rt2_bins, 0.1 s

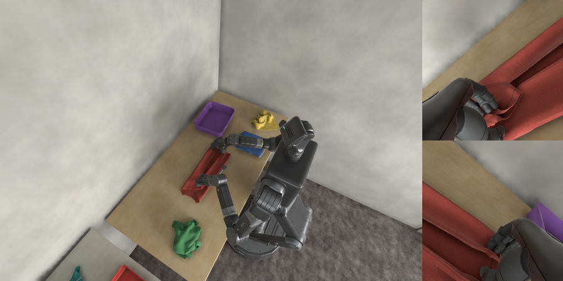R 471 -148 27, 5 0 -100, 100 0 5, 30, tips 15 24 124, 21 69 125, 4 70 125, -12 70 122, -28 72 109. L 407 131 33, 5 0 -100, -100 -1 -5, 30, tips 15 -24 125, 21 -69 125, 4 -70 125, -12 -69 121, -27 -72 110. Base. Camera 39 674 1383, 30 -52 -80, -86 -51 0

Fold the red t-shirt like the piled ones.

0 123 128 128 129 135 128 174 128 128 128 128 128 128 128 128 128 128 128 128 128 128 128 121 126 127 129 135 126 174 128 128 128 128 128 128 128 128 128 128 128 128 128 128 128 128 128 128
